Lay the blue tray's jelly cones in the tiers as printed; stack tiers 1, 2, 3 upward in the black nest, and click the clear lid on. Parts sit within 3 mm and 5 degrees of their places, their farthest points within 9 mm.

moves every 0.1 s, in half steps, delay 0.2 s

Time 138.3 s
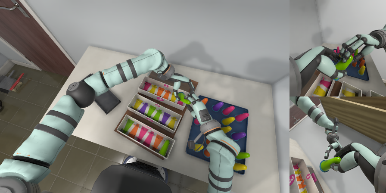C565 R535625302476568569485427566018t513524604i518554605m503554605e554657199 L533628309517571432403499474037t513486604i518436605m503435605e438600300

Lt500495500i499503500m500501500
Lt500499500i500503500m500503500
Lt500497500
Lt500497500i500504500m500505500
Lt500500501i500503500m500504500
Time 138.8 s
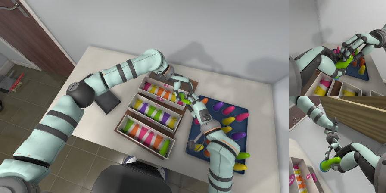C565 R535625302476568569485427566018t513524604i518554605m503554605e554657199 L533629309517571432403499474027t513481604i518442605m503441605e437600300

Lt500498500i500502500m500501500
L500498496t500492499i500504499m500502499
Lt500488497i500506498
Lm500503498
Lt501488497i500507498m500506498
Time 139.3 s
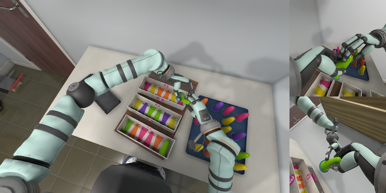C565 R535626302476568569485427566018t513524604i518554605m503554605e554657199 L533629308517571432403499474024t513479604i518444605m503442605e438600300

hold
Rt501505499i500497499m500499500 L497496499
R497494499t501500500i500500501m500499500
Rt500499500i500501500m500501500 L499494498
Rt500498500i500501500m500502500
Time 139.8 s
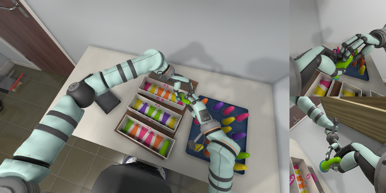C565 R535625302476568569485427566019t513523604i518555606m503554605e554657199 L533629309517571432403499474023t513479604i518444605m503443605e438600300

Rt500498500i500502500m500503500 L498496496
Rt500497500i500503500m500503500
R500494496t500492500i500509500m500509500
R500490491
R503486483t500495500 L496498497
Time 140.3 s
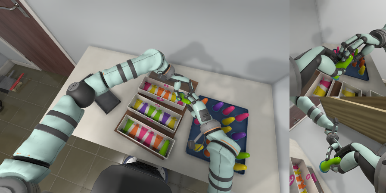C565 R535625302475568570485426566027t512519604i518559606m503559605e554657199 L533629308517571432403499474023t513479604i518444605m503443605e438600300

R508482474499500498500 L494498496503502501500
R513484465496498497500 L486502493505506502500
R520496462491494495500m501500500e535490479 L473510490509512505500
R523510460488492493500 L459518488515518508500
R526522461484492490500 L449522484518522511500
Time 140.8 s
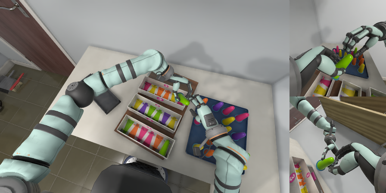C565 R538623295476570567482429568038t512514604i518565606m503565605e559655195 L530630308513574434402498479023t513479604i518444605m503443605e436600301

R527530463482492489500 L442524481521524512500
R527532463482490489500 L440526480522526514500
R527534463480490490500 L438528480522528514500
R527536463479490488500 L438528480522528514500
R527538463481490487500e534474469 L438528480522528514500
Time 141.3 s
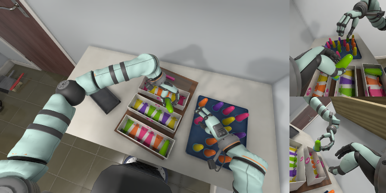C565 R546632284478583552469444577039t512514604i518565606m504565605e573649185 L514638303490586450401489500023t513479604i518444605m503443605e427599302

R527536463482490489500e528476471 L438528480522528514500
R527536463480490490500e529472473 L437528479524528513500
R527534463479490488500 L437530479524528513500
R527536463481490487500 L437530479522528514500
R526536466482490489500 L437530479523528516500
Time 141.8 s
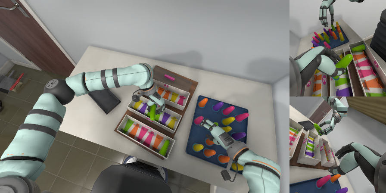C565 R554643274484593533456463582039t512514604i518565606m504565605e581641176 L497647299469592475406474522023t513479604i518444605m503443605e417598303

R526536466480492490500 L439530478522528514500
R527536463479490488500 L440530480522528514500
R527536463481490487500e516478486 L438530480522528514500
R525536464482490489500e512482488 L437530479522528514500
R524532467482492489500e513482490 L440528480519526513500
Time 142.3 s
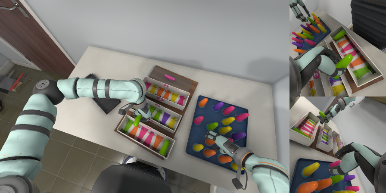C565 R563654264492599515446483582039t512514604i518565606m504565605e587634170 L480657295455589506419456538023t513479604i518444605m503443605e409598302

R521528470484492490500 L447524481518522511500
R515522475488494493500 L457518485516518510500
R510514484491496495500 L471512489510512507500
R505506491494498496500 L484506494504506505500
hold
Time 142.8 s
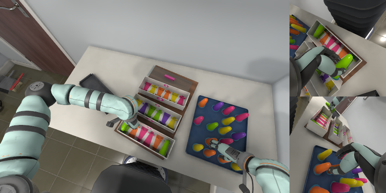C565 R568662256499600501440498580039t512514604i518565606m504565605e589630167 L467663291450582529431442544023t513479604i518444605m503443605e404599301

R499498498 L497498499500500500500
hold
hold
R497504499t500503500i500495500m500497500 L497506499
R497516499t500505500i500493500m500495500 L497516499t502488497i499507499m501505499
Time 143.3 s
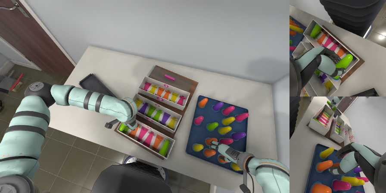C565 R569662256500600500440500580039t512514604i518565606m504565605e590630167 L466663291449581529432441545023t513479604i518444605m503443605e404599301

R497528499m500495500 L498532501502502499500
R497536499t500504500m500496500 L498546501
R497534499i500497499m500499500 L497550499
R496524497t501506499i500495498m500498499 L497544499
R498512496t501500500i500500499m500499500 L497532499
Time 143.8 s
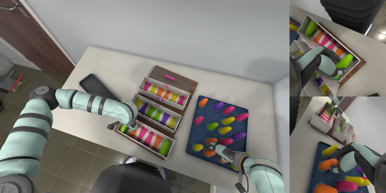C565 R568671256500600500440500580027t513519604i518558606m504559605e586634167 L466674291450581530433441545023t514479604i517444605m504443605e404606299

R499504498t500501500i500502500 L498518496
Ri500503501e495508503 L499508498
hold
hold
hold
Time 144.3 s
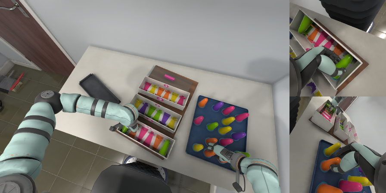C565 R568673256500600500440500580025t513521604i518558605m504558605e585635166 L466679291450581530433441545023t514479604i517444605m504443605e404609298

Lt498505500i500497500m500497500
Lt498508500m500497499
Lt498508499i499497499
Lt499505500i499496500m500496500
Lt499500500i500496500
Lt500498501
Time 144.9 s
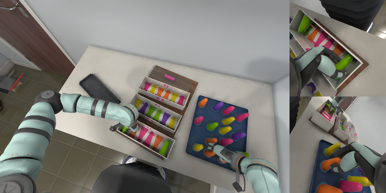C565 R568673256500600500440500580025t513521604i518558605m504558605e585635166 L466679291450581530433441545034t512487604i517441605m504440605e404609298

Lt500497500
Lt500498500
hold
Lm499500500
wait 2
Rt500505500i500495500m500495500
R497498499
Ri500495500m500495500
R499498498t500501500i500499500m500499500
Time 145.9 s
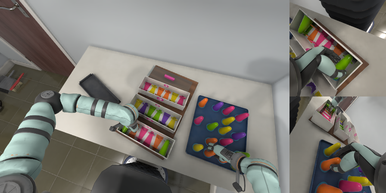C565 R568673256500600500440500580020t513523604i518555606m504555606e585635166 L466679291450581530433441545034t512485604i517438605m503438605e404609298

Rt500506499i500497499m500498499
Rt501510497i500494498m500497498
Rt502512496i499492497m500496498
Ri499493498
Rt501511497
hold
Rt500510497
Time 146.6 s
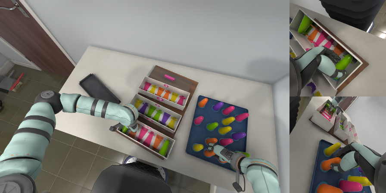C565 R569673256500600500440500580017t513524604i518554605m504554605e585635166 L466679291450581530433441545034t512485604i517438605m503438605e404609298

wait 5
R497490499 L503490496
R497478499 L507480492
R499458498 L513460490
R499440498 L517442490501500497500
R497426499 L524436489503502492500
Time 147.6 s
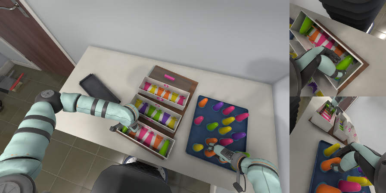C565 R568670256500600500440500580017t513524604i517554605m504554605e587633167 L467676290450581530433441545034t512485604i517438605m503438605e406607300

R495420503e534460515 L531440490506504489500
R489426514495500503500e534462535 L540454490507504481500
R478440528490500507500 L546466490509506476500
R463454548484500512500 L552476489511508473500
R450466563478500515500 L555480490512508470500
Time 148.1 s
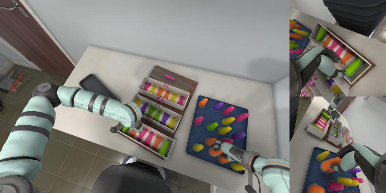C565 R567651258499600498440501580017t513525604i517553605m504555605e596622174 L477662288460585536427447544034t512485604i517438605m503438605e409601302

R444476575475500516500 L557482489512508468500
R439482582471500518500e492496634 L557482489512508468500
R437482582471500518500e476500633 L556482487512508470500
R434482581471500518500 L556482487514508469500
R434484581472500520500 L556482487513508467500
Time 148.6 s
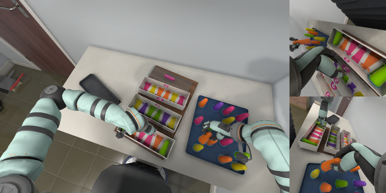C565 R553644276485595474439512578017t513525604i517553605m504555605e598617208 L494657286488587547418464545034t512485604i517438605m503438605e413607300

R436486581474500519500 L557484489512508468500
R437486582473500517500 L557484489512508468500
R435486583473500517500 L557484489514508469500
R437488578473500517500 L554486488512508470500
R443488571475500516500 L550486488511508473500
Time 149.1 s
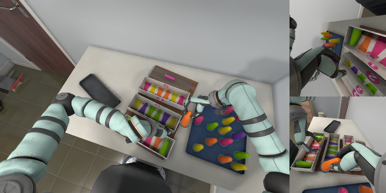C565 R536640299469580448435523573017t513525604i517553605m504555605e583612239 L511653283516580557414483548034t512485604i517438605m503438605e418617296

R454490552482502513500 L538488491510506478500
R468494535488502508500 L525492493506504484500
R482496517495500504500 L515494495505502491500
R490498507499500503500
L501498497
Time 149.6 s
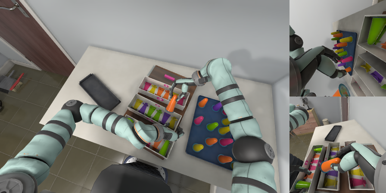C565 R524637314461564434433528568017t513525604i517553605m504555605e566606255 L523650282534571562414497551034t512485604i517438605m503438605e421623293

hold
R498496496
hold
R500496496 L499496498t501501500i500497500m500497500
R503498488503498501500 L502488504499498498500
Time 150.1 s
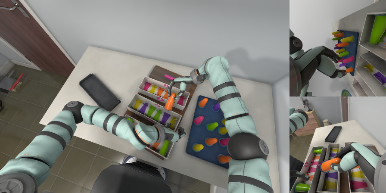C565 R523637314460564434432528568017t513525604i517553605m504555605e565606255 L523650281535570562414497551034t512485604i517438605m503438605e421623293

R510498475506496504500 L504480509499496498500
R522498457510492507500 L508468521499492498500t500501500
R530498442513488509500 L512458530496490497500
R529498444513488509500 L516468534496490497500
R524498456510490507500 L516482534499492498500
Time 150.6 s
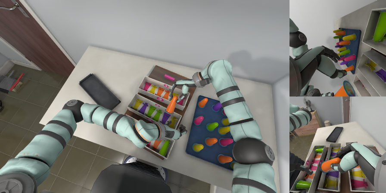C565 R526638308461567436429522566017t513525604i517553605m504555605e574611247 L525645285533570563412499548038t513486604i517435605m503435605e423620295

R511498473504492505500 L511494528499496498500
R502496486502496504500 L504500518499498498500
R499496494 L500502509
hold
R499498498 L499498498
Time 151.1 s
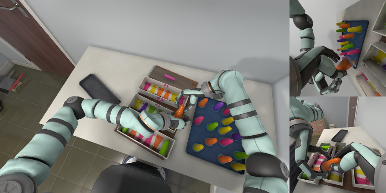C565 R531638300462569439423513563017t513525604i517553605m504555605e579614242 L528643293531571563410501543038t513486604i517435605m503435605e424618296

hold
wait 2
L499498498t500495500i500505500m500505500
Li500510500m500510500
Lt500495500i500505500m500505500
Lt500496500i500505500m500505500
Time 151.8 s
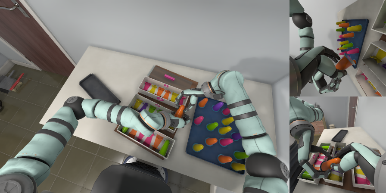C565 R531638300462569438423514563017t513525604i517553605m504555605e579614242 L528643293531571563410501543031t513483604i517439605m503439605e425618295

Lt500499500
Lt500497499i500503499
Rt501507498i500496499m500497499 Lt501492498i500505498m500502499
Rt500502500i500499500m500499500 L499496498t501488497i500507498m501503498
R498494496t500499500i500501500m500501500
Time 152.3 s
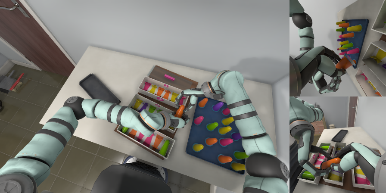C565 R531638300462569438423514563017t513525604i517553605m503555605e579614242 L528643293531571563410501543025t513481604i517443605m503443605e425618295

Rt500499500i500501500 Lt501489498i500507499m500504499
Rt500498500i500502500m500502500 L497496499
Rt500498500i500503500m500503500 Li500508498
R497496499t500495500i500507500m500506500 Lt501489498i500509498
R499492503t500493500i500509500m500508500 L499496498
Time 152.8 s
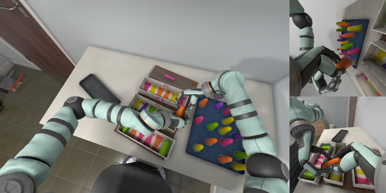C565 R531638300462569438423514563022t513522604i518555605m503557605e579614242 L528643293531571563410501543023t513479604i518444605m503444605e425618296

R503488507t500493500m500506500
R510482513502500499500 L495498498498500501500
R517480517505500496500 L488500497497500504500
R526492512512500492500 L471506494493498508500
R531506505519500489500 L454512491486498513500
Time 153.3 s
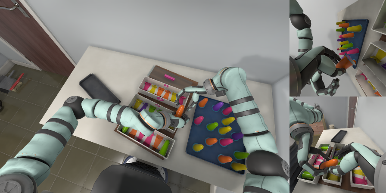C565 R534635303463570439423514563037t513515604i518564605m503565605e578610244 L527643293530572563410500543023t513480604i518444605m503444605e424618296

R535522495524502485500 L438518489481498520500
R540532486528502480500e522530461 L426522488476496524500
R541538483530502479500 L419524487472496526500
R543542482530502479500 L417526488472496526500
R540544481530502479500 L417528488472496526500
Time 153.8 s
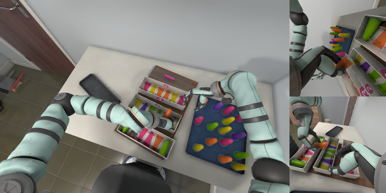C565 R545643302474587458426510567038t513514604i518564605m503565605e584616235 L510650290514587548410492542023t513480604i518444605m503444605e413613298

R540544481530502479500 L416528486473496528500
R540544481531502481500 L414528487472496529500
R542544481531502481500 L417528488471496527500e455484494
R536540483528502480500 L424526489474496525500
R529532486523502483500 L434522491480496523500
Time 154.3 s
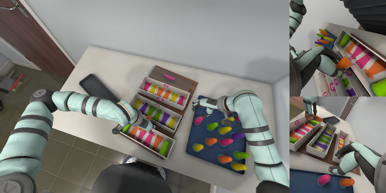C565 R557656299491599486429503570038t513514604i518564605m503565605e588626219 L486658286490597524412480542023t513480604i518444605m503444605e399607298

R520522491515500489500 L453514493485498516500
R512512492510500493500 L471508496489500510500
R505506496 L486504498494500505500
R501500497502500499500 L493500499
hold
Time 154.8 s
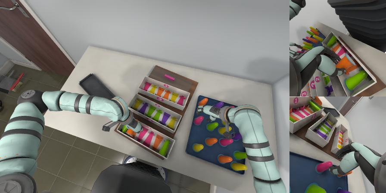C565 R563662297500600500430500571038t513514604i518564605m503565605e588631211 L475663284477597511414475544023t513480604i518444605m503444605e394605297

hold
hold
R499506498t500505500i500495500m500495500 L499504498
R499516498e487514501 L496516497
R499530498i500495500m500494500 L496532497
R499538498t500500501i500499500m500499500 L497546499
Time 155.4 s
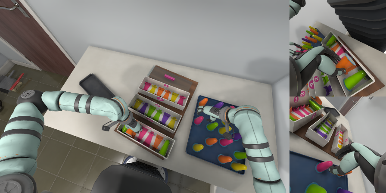C565 R563664297500600500430500571034t513516604i518562605m503563606e586633211 L474664284477597511414475544023t513480604i518444605m503444605e393606296

R499534498t500504499i500497499m500498499 L497552499
R499522498t500501500i500499500m500499500 L499546498501500502500
R499512498t500502500i500498500m500498500 L499532498
Rt500505499i500496499m500497499 L499518498
Rt500501500i500499500m500499500 L499508498
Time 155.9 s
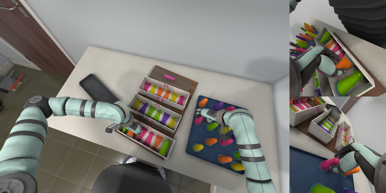C565 R563672297500600500430500571025t513520604i518558605m503558605e584636210 L474676284476596511414474544023t513480604i518444605m503444605e394613294

Rt500499500i500501500m500501500
R497498499t500498501i500502501 L497502499
hold
hold
hold
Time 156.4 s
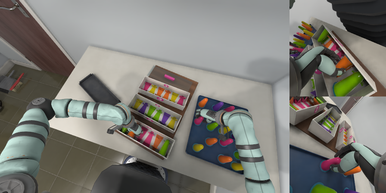C565 R563673297500600500430500571025t513520605i518558606m503558605e583636210 L474678284476596511414474544023t513480604i518444605m503444605e395614293

Lt499505500i500496500m500496500
Lt498508500i500497500m500497499
Lt498509500i499497500
Li499497500m500496500
Lt499500500i500496500m500495501
Lt500497500
L499496498
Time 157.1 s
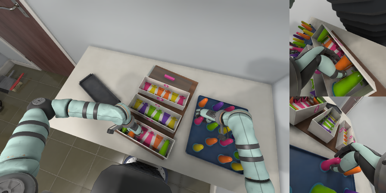C565 R563673297500600500430500571025t513520605i518558606m503558605e583636210 L474679284476596511414474544036t511488604i517440605m503440604e395614293

hold
hold
Rt500504500i500496500m500497500
R499498498t500506500i500494500m500495500
Rt500506500i500494500
R499498498t500501500i500499500m500495500
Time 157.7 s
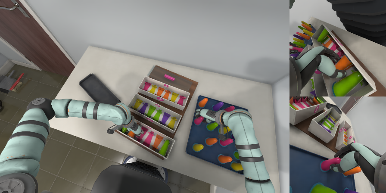C565 R563673297500600500430500571020t513523605i518555606m503556605e583636210 L474679284476596511414474544035t511485604i518437605m503437605e395614293

Rt500504499i500496499m500499500 Lt500501500
Rt501509497i500494498m500498499
Rt501512497i500492498
hold
Ri499493498
Rm500497499
Rt500511497
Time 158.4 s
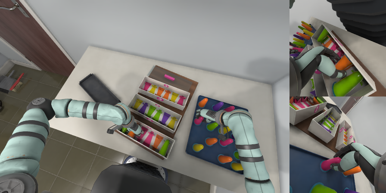C565 R563673297500600500430500571018t513524605i518554606m503555605e583636210 L474679284476596511414474544036t511486604i518437605m503437605e395614293

hold
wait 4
R499490498 L501488497
R499480498 L503476496
R496464495504500503500 L505456497
R492448493509500505500 L510438498499498498500
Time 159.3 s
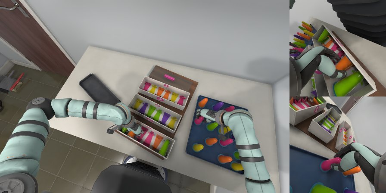C565 R563671297500600500430500571018t512524605i518554606m503555605e584636210 L474676284476596511414474544036t511486604i518437605m503437605e395613294

R490436487515500508500 L520430506496494497500
R485430483519500513500e507502472 L532432521491490495500
R483428482522500514500e503506470 L543446535486486493500
R480428481523500516500e501508469 L552458546482482491500
R479428479526500517500 L559466552480478490500
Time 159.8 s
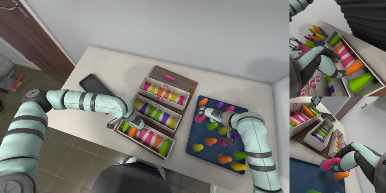C565 R559654294492598515431483570018t512524605i518554606m503555605e587635203 L482660288479598504410479539036t511486604i518437605m503437605e399604298

R479428479526498517500 L564470556480476490500
R481428478526498517500 L564472556479476488500
R479428479526500519500 L564474556479476488500
R479428479526500519500 L564474556482476489500
R480430481526500517500e481520487 L564474556482476489500
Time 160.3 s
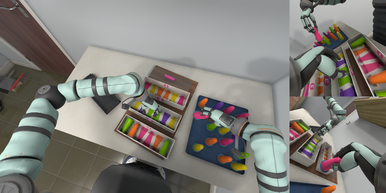C565 R554635289477589538435456562018t512524605i518554606m503555605e586637195 L500652303490597479402495521036t511486604i518437605m503437605e411604301

R478430482526500517500e479522492 L564474556481476487500
R477430480527500516500e480520494 L561474555481476487500
R480432481526500517500e481520498 L559476552482478489500
R481436482523500516500e481516502 L556478549482478491500
R484450485518498511500e484512503 L542482538488482493500
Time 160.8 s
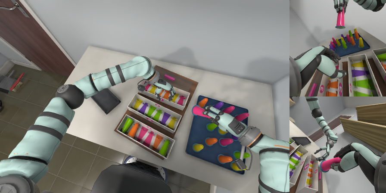C565 R548615285464573558444433549018t512524605i518554606m503555605e582642192 L518645318507592460400507499036t511486604i518437605m503437605e429605301

R489466490512498507500 L527486525493488494500
R491480495506500504500 L512494512496494497500
R492490497504500503500 L504496505
hold
L497498499500498500500
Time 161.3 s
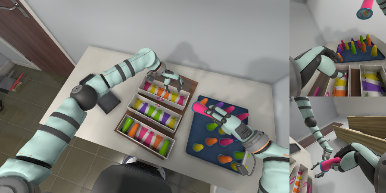C565 R546607283459564565449425541018t512524605i518554606m503555605e579644192 L526642325514588454401510489036t511486604i518437605m503437605e440603299

hold
hold
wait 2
R494504505503500496500 L501488493498500501500t501500500i500498500m500498500
R486514513505500491500 L504476485494500505500
R475530527508500483500 L510458475486498509500
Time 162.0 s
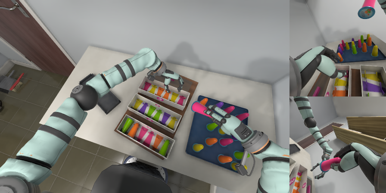C565 R545608283459564565449425541018t512524605i518554606m503555605e579645192 L526642325515588454401510488036t511486604i518437605m503437605e440603299

R468544541512502479500 L519442465482498513500t501500500
R463554548514502474500 L521436455478498515500
R461554549514502474500e448528531 L521440450476496515500
R468542539512502479500e455522526 L517462450482498513500
R476528524507500486500e471512518 L512486455488498508500
